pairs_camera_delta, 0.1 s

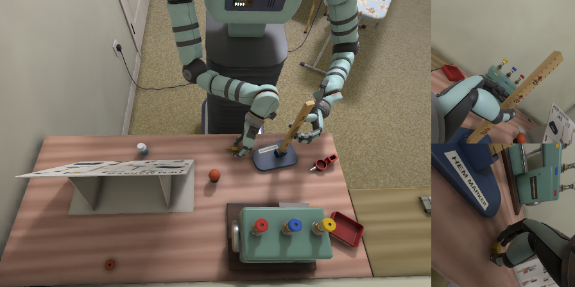R 74 16 826, -52 38 77, -5 88 -46, 24, tips 13 20 105, 20 57 105, 5 57 105. L 238 -38 691, -95 26 -18, -31 -84 45, 24, tips 13 -21 104, 20 -58 106, 5 -58 105. Base. Camera 757, 1 -46 -89

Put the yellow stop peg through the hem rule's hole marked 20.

R: position x=-1 y=+1 z=+2 rotation rx=+0.0 ry=+0.2 rz=-0.1 grip=-8 thumb thumb_x=+0 thumb_y=+4 thumb_z=+0 index index_x=+0 index_y=-5 index_z=+0 middle middle_x=+0 middle_y=-5 middle_z=+0 | L: position x=+0 y=+0 z=+0 grip=+1 thumb thumb_x=+0 thumb_y=+0 thumb_z=+0 index index_x=+0 index_y=-1 index_z=+0 middle middle_x=+0 middle_y=+0 middle_z=+0 | base forward=+0 left=+0 turn_left=+0.0
